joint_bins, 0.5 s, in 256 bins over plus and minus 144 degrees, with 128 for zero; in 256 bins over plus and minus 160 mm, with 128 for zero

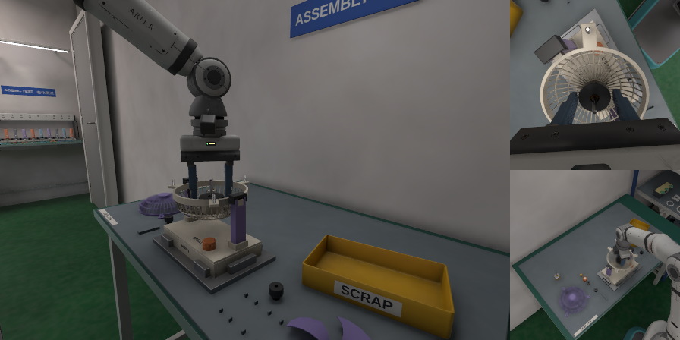R joints 32 18 108 0 55 102, 467 -254 126, 0 0 -100, -72 69 0, 56. Torso joints 372. Base. Camera 98 -593 275, 83 53 -19, 54 -84 1

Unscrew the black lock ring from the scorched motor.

128 128 128 128 128 141 96 128 128 128 128
